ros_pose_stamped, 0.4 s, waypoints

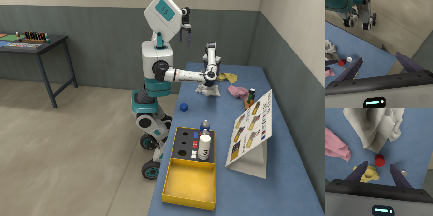R 489 33 98, 21 23 -95, -74 68 0, 85. L 314 344 258, 0 0 -100, -31 95 0, 128. Base. Camera -90 -1537 888, 9 82 -57, 99 -12 -1
right_pose: {position: {x: 0.4888, y: 0.0328, z: 0.0982}, orientation: {x: -0.396, y: 0.905, z: 0.062, w: 0.144}}
right_gripper: {position: 0.0850}
left_pose: {position: {x: 0.3142, y: 0.3435, z: 0.2575}, orientation: {x: -0.158, y: 0.987, z: 0.000, w: 0.001}}
left_gripper: {position: 0.1280}
base: {forward: 0.0000, left: 0.0000, turn_left: 0.000}

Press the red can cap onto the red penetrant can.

right_pose: {position: {x: 0.4894, y: 0.0390, z: 0.0971}, orientation: {x: -0.402, y: 0.902, z: 0.064, w: 0.144}}
left_pose: {position: {x: 0.3143, y: 0.3431, z: 0.2576}, orientation: {x: -0.158, y: 0.987, z: 0.000, w: 0.001}}
